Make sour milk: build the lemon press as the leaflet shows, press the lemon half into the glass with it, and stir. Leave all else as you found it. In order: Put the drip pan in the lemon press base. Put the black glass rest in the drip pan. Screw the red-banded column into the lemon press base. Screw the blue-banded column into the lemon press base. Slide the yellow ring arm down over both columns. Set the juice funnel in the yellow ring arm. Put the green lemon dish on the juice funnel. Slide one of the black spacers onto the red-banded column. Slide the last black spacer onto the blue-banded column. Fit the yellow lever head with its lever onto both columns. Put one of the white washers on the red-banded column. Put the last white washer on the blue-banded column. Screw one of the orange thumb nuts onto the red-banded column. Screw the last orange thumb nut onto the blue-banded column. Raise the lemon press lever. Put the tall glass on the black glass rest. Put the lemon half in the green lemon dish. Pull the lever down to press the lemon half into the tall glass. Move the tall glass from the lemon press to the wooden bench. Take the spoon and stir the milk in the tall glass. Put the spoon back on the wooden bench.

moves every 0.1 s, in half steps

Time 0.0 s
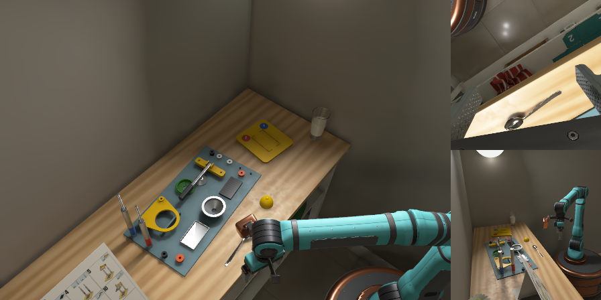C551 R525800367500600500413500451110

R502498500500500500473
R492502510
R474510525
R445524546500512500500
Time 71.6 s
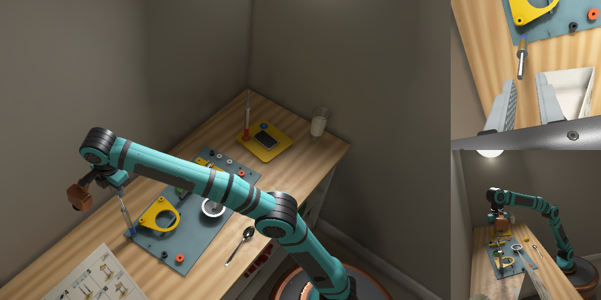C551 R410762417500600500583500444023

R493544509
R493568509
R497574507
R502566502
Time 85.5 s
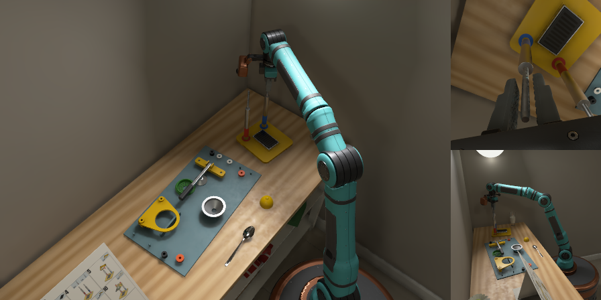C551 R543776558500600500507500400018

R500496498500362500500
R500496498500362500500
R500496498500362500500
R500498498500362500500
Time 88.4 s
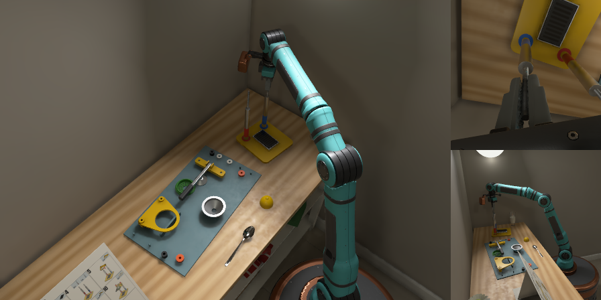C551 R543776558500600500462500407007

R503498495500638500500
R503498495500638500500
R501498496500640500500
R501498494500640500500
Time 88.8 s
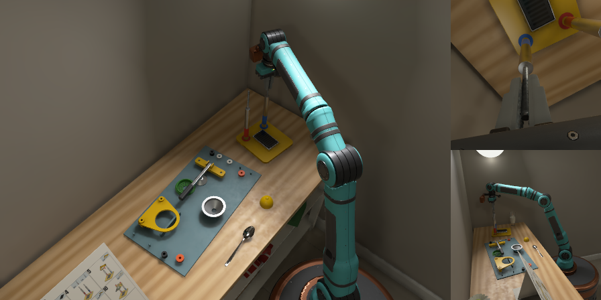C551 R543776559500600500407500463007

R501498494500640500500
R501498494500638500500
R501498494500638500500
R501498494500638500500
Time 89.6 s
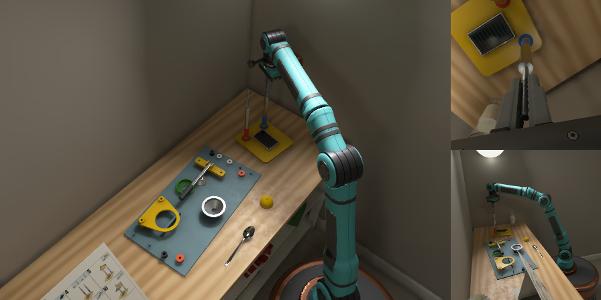C551 R543776558500600500467500594007

R499498496500638500500
R499498496500640500500
R499498496500640500500
R499498496500638500500
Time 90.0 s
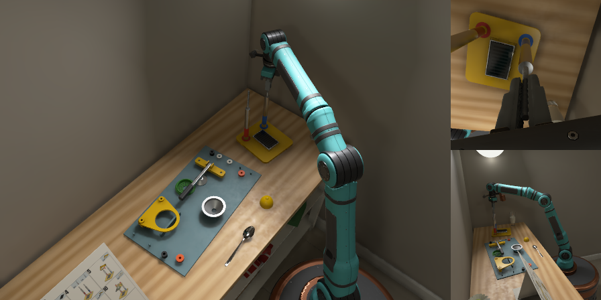C551 R543776558500600500546500589007

R500498498500610500500
R500498498500568500500
hold
hold
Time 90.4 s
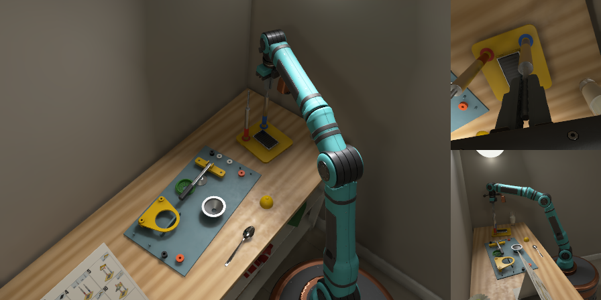C551 R543776558500600500582500557007

hold
hold
R500498498500500500511
hold
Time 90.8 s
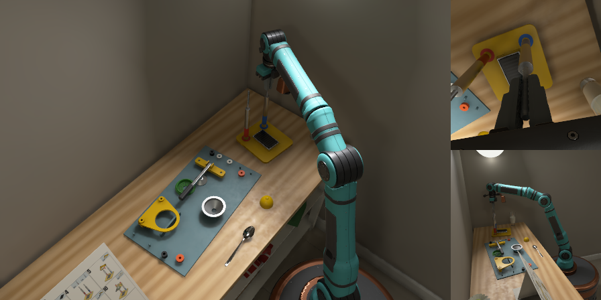C551 R543776558500600500583500556017

hold
hold
R499496496500488500500
R499496496500450500500
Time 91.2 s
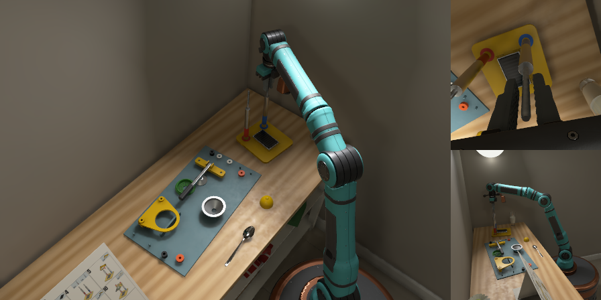C551 R543777558500600500581500559018

R499496496500406500500
R502496498500374500500
R502496498500362500500
R500498498500358500500
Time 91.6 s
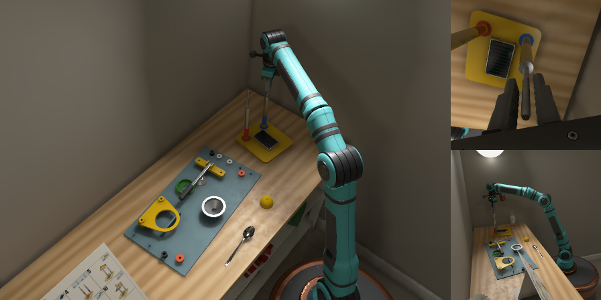C551 R543776558500600499524501597018

R500498498500358500500
R500498498502358500500
R500496498502358500500
R499496496502358500500
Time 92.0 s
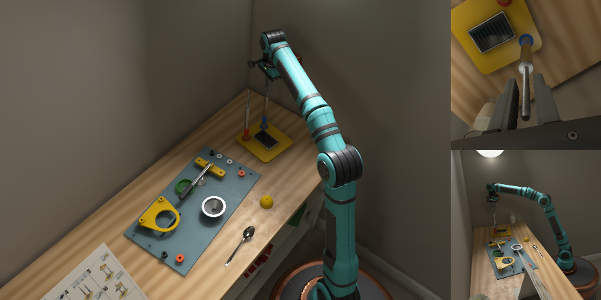C551 R543776558500600500445500584018

R499496496500358500500
R501496496500358500500
R502496498500358502500
R502496498500358502500
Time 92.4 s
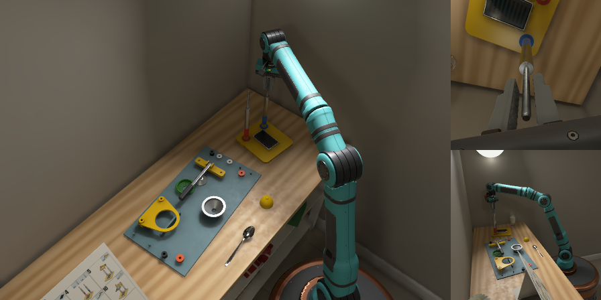C551 R543776558500600499401500516018

R500498498500358502500
R500498498502358500500
R500498498502358500500
R501496496500358500500
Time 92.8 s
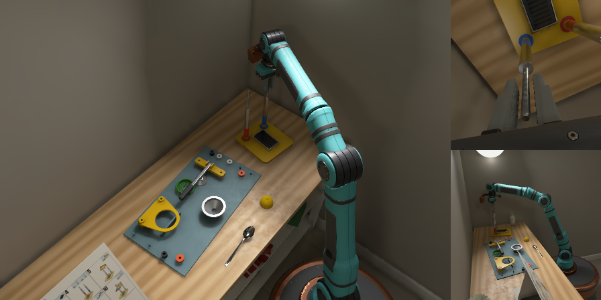C551 R543776558500600500421500439018

R501496496500358500500
R500498498500358502500
R500498498500358502500
R500498498500358500500
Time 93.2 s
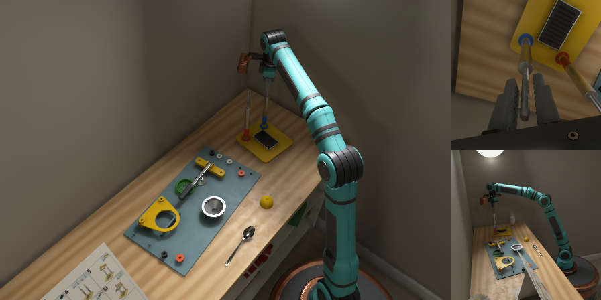C551 R543776558500600500492500400018

R500498498500358500500
R500496498500358500500
R500496498500358500500
R502496498500358500500
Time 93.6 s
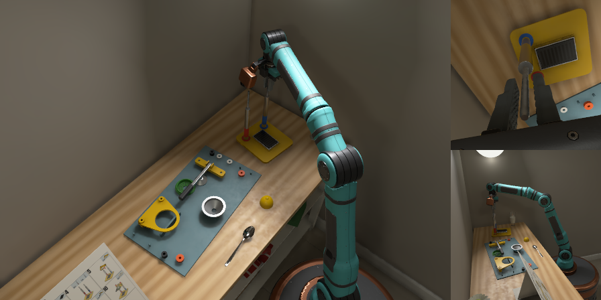C551 R543776558499600500567501426018

R500498498500358500500
R500498498500358498500
R500498498500368498500
R499498496500408498500
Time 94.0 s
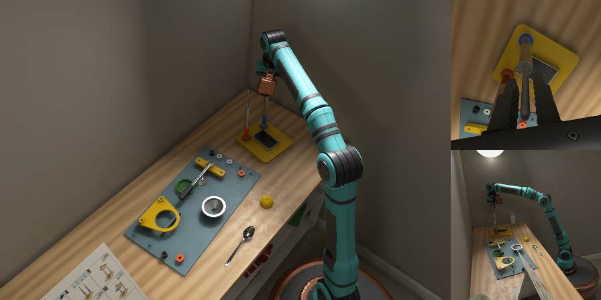C551 R543776558500600500600500497018

R499496496500452500500
hold
hold
R502498498
R502498498500502500482
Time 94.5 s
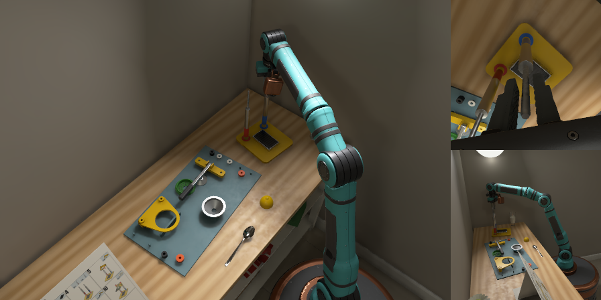C551 R543776558500600500600500509018

hold
hold
hold
hold
R500498498500528500500
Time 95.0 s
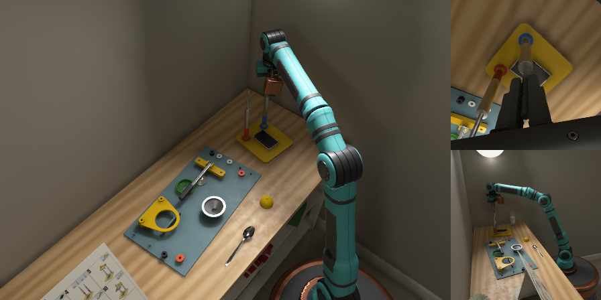C551 R543776558500600500600500509007

R500498498500570500500
R500498498500610500500
R500498498500630500500
R500498498500638500500
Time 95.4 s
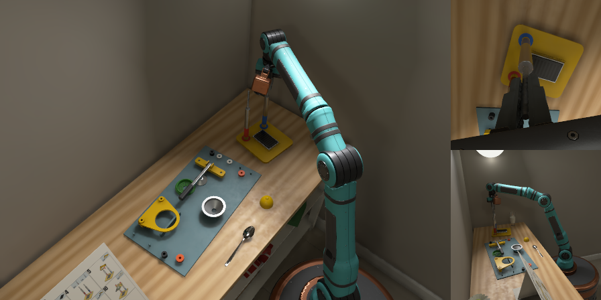C551 R543776558500600500591500459007

R502498498500640500500
R502498498500640500500
R502498498500638500500
R502498498500638500500
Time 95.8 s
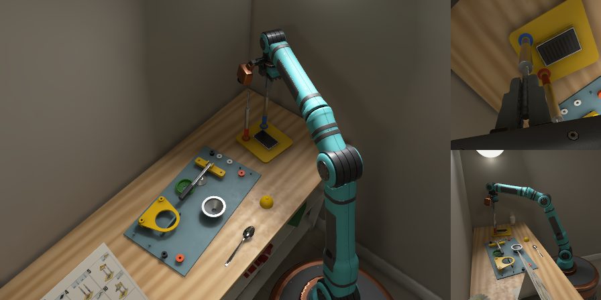C551 R542776558500600500534500406007

R502498498500638500500
R502498498500640500500
R502498498500640500500
R502498498500640500500
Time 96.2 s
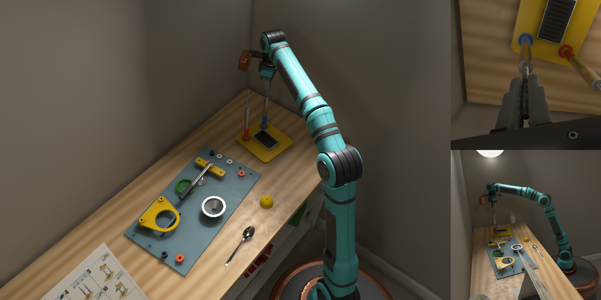C551 R542776559500600500455500411007

R501498496500640500500
R501498496500638500500
R501498496500638500500
R501498496500638500500
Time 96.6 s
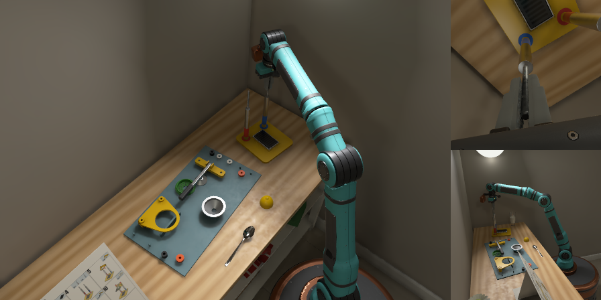C551 R543776559500600500404500470007

R501498496500634500500
R501498496500610500500
R501498496500582500500
R501498496500560500500
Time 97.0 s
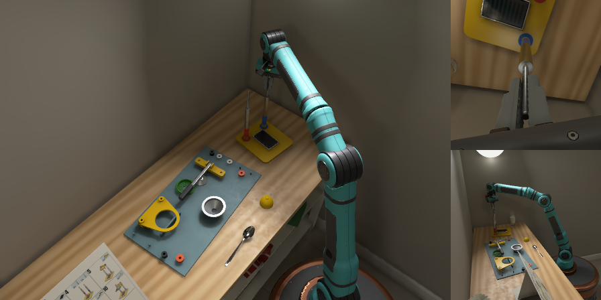C551 R543776559500600500407500536007

R501498496500550500500
R501498496500546500500
R499498496500546500500
R499498496500562500500
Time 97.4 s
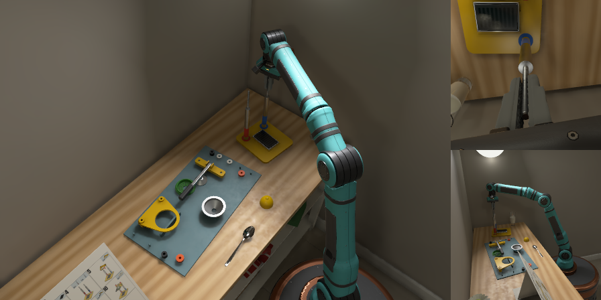C551 R543776559500600500421500561007

R499498496500590500500
R501498496500618500500
R499498496500632500500
R499498496500638500500
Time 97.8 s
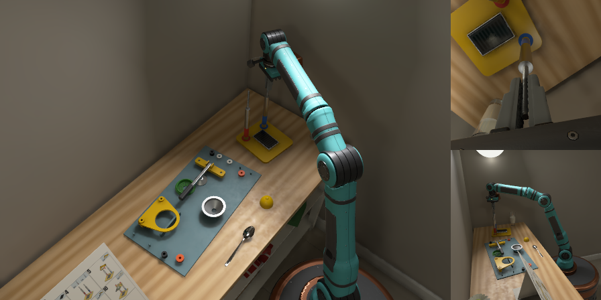C551 R543776558500600500469500595007

R499498496500638500500
R499498496500640500500
R499498496500640500500
R499498496500638500500
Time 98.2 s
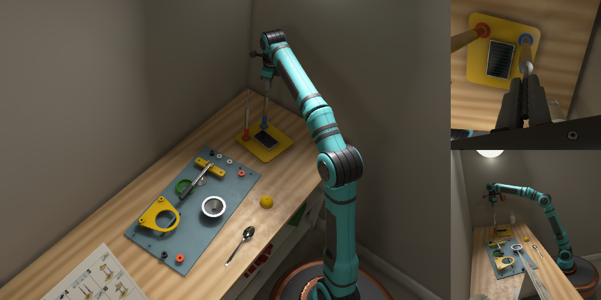C551 R543776558500600500548500588007

R500498498500606500500
R500498498500562500500
hold
hold
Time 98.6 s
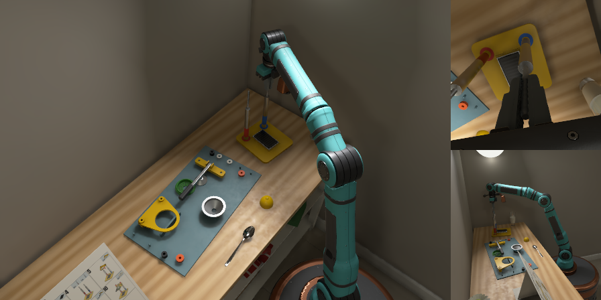C551 R543776558500600500582500557007

R500498498500502500500
hold
hold
R500498498500500500511
hold
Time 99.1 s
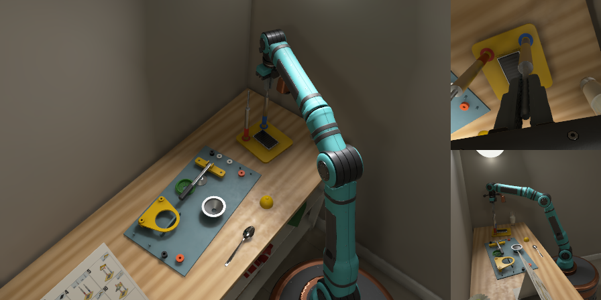C551 R543777558500600500583500556018

hold
R501496496
R501496496500486500500
R501496496500444500500
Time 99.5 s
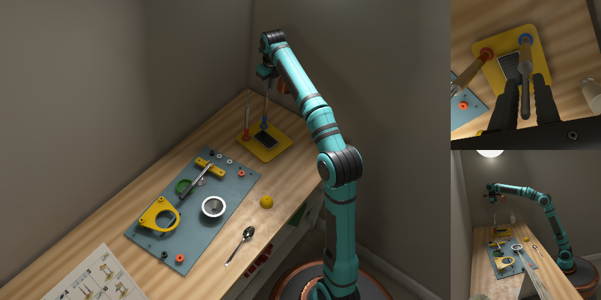C551 R543776558500600499580500559018

R500496498500400500500
R500496498502370500500
R500498498502360502500
R500498498500356500500
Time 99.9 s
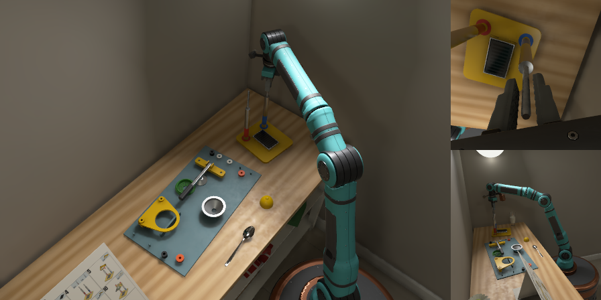C551 R543776558500600500521500598018

R500496498500356500500
R500498498500356500500
R499496496502356500500
R501496496502356500500
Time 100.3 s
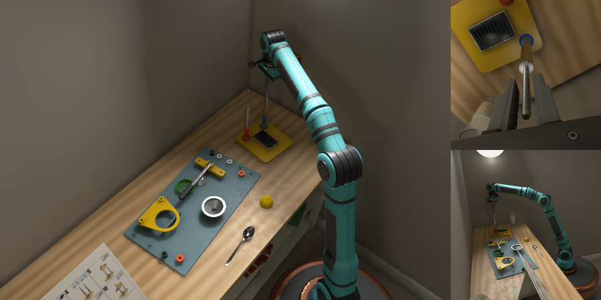C551 R543776558500600500442500581018

R499496496502356500500
R500498498500356500500
R500498498500356500500
R500498498500356500500
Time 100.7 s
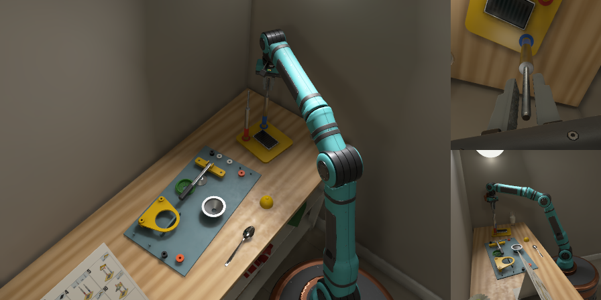C551 R543776558500600500401500511018

R500496498500356502500
R500496498500356502500
R502496498500356500500
R502498498500356500500
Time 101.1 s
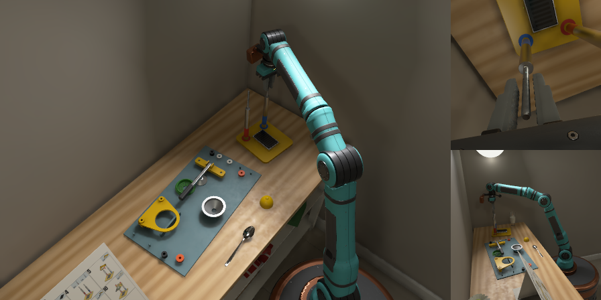C551 R543776558500600500425500434018

R500498498500356500500
R500498498500356500500
R500498498500356500500
R499496496500356500500
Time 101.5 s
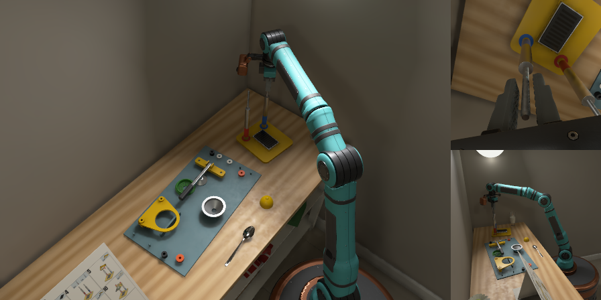C551 R543776558500600500499500400018

R499496496500356500500
R500496498500356500500
R502498498500370500500
R502498498498412500500
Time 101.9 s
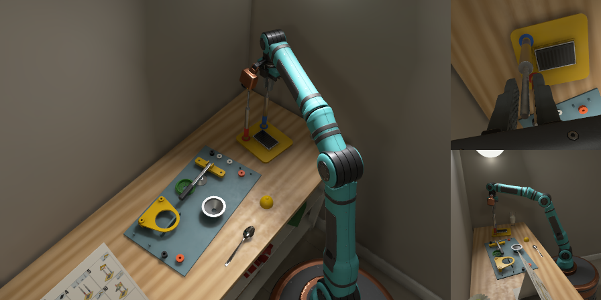C551 R543776558500600501571500430018

R502498498498456500500
hold
hold
hold
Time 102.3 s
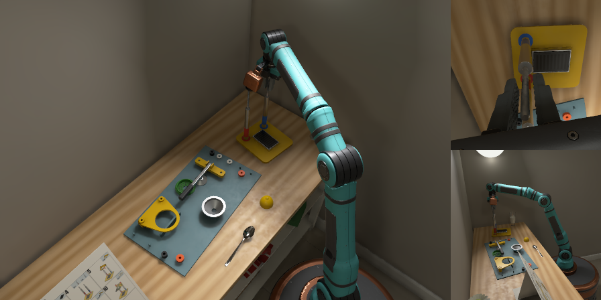C551 R543776558500600500579500438018

R499496496502500500482
hold
hold
hold
R499498496500502500500
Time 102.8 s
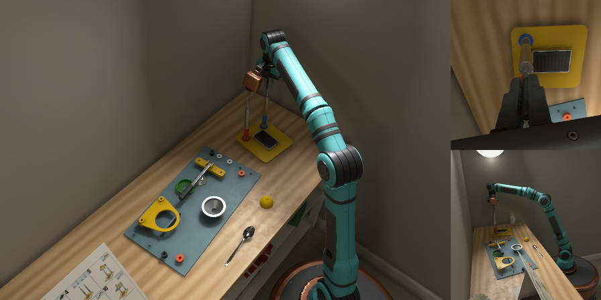C551 R543776558500600500579500438007

R499498496500534500500
R499498496500578500500
R499498496500618500500
R499498496500638500500
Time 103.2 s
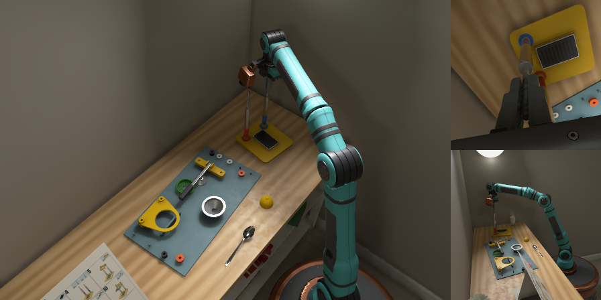C551 R543776558500600500545500411007

R499498496500644500500
R499498496500644500500
R499498496500624500500
R499498496500594500500
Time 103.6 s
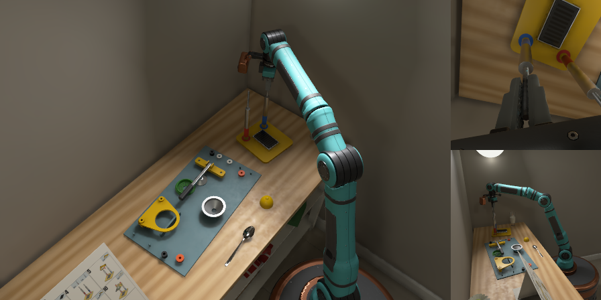C551 R543776558500600500469500405007

R499498496500566500500
R499498496500552500500
R499498496500548500500
R499498496500548500500
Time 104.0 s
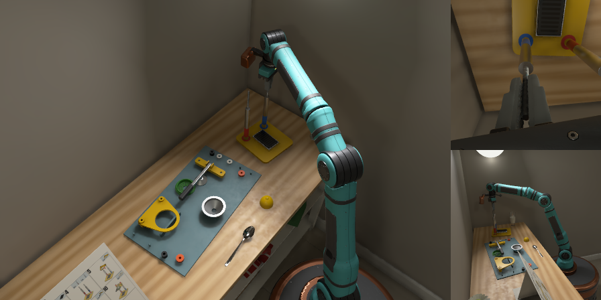C551 R543776558500600500441500419007

R499498496500566500500
R499498496500596500500
R499498496500604500500
R499498496500588500500
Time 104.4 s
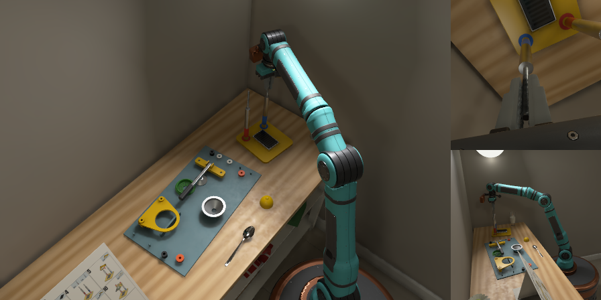C551 R543776558500600500409500458007

R500498498500566500500
R500498498500488500500
hold
hold
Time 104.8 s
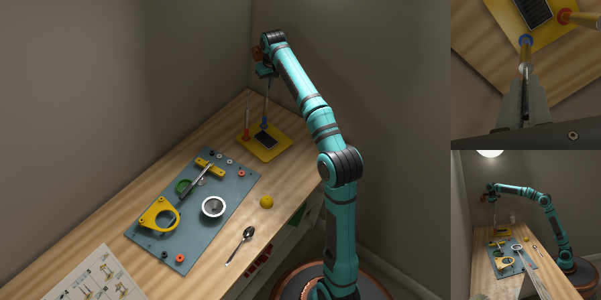C551 R543776558500600500408500461007

hold
hold
R500498498500498500529
hold
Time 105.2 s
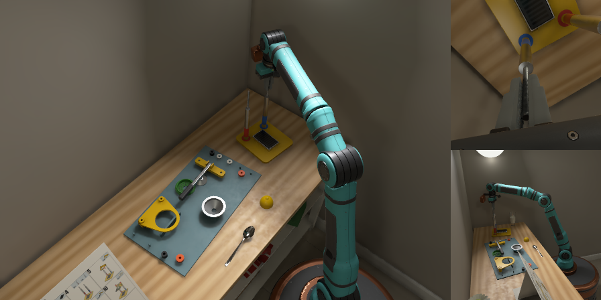C551 R543776558500600500409500459018

hold
hold
R501496496500504500500
R499496496500518500500
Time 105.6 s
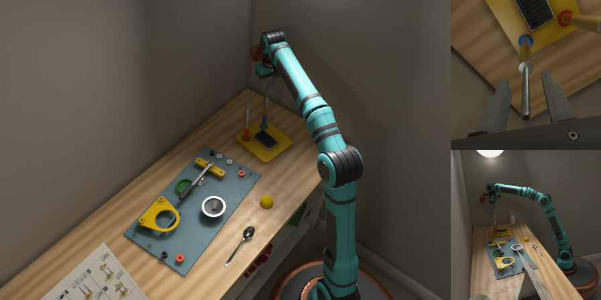C551 R543776558500600500409500459036

R499496496500540500500
R500496498500566500500
R500498498500588500500
R502498498500604500500
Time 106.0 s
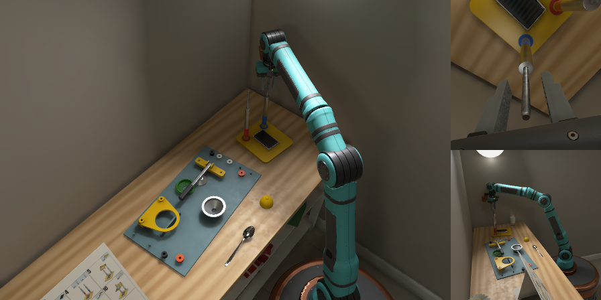C551 R543776558500600500400500497036

R499500496498612500500
R499506496485612507500
R497514494470610515500
R497522496460604529500
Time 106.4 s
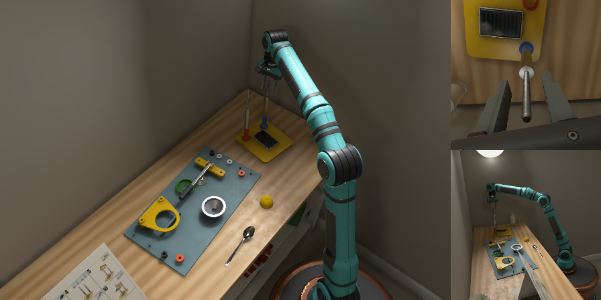C551 R542778558493599492418499558036

R495524497458602540500
R495522497462598547500
R495522497468592550500
R496532499476568547500
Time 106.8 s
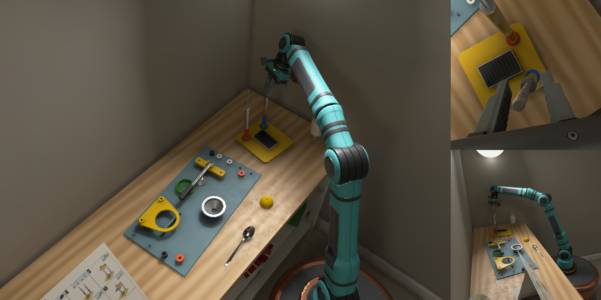C551 R541783558460590484462499593036

R496544499483542542500
R496552499490520526500
R498554498496508513500
R497536496
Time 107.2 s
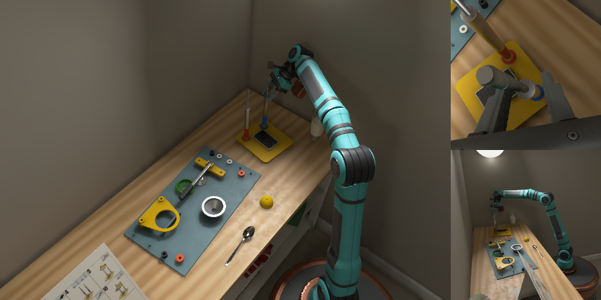C551 R541791558444582485475500597036

hold
hold
hold
R500498498500500500473
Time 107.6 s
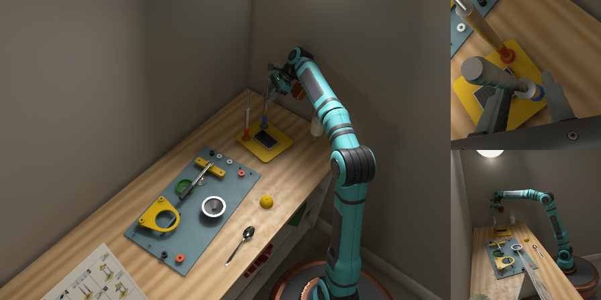C551 R541793558445582485475500597032

hold
hold
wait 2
R500496498500510500500
R500496498500528500500
